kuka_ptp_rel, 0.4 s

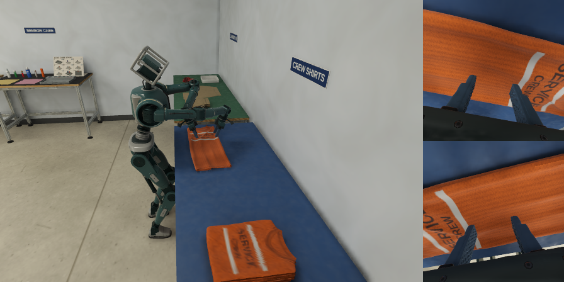R joints 86 -4 -102 43 -70 95 -137, 500 6 906, -36 -2 -93, 4 -100 0, 56. L joints 98 10 -113 122 -115 78 119, 347 2 907, 36 1 -93, -3 100 0, 56. Torso joints 407. Base. Camera 236 -1674 1756, 12 87 -47, 99 -13 1

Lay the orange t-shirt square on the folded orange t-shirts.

R: PTP_REL {A1 -1.77, A2 -0.17, A3 -0.59, A4 -0.21, A5 -0.74, A6 -1.49, A7 -0.31}
L: PTP_REL {A1 -2.21, A2 -0.36, A3 -1.90, A4 -1.41, A5 -2.76, A6 -0.89, A7 0.50}
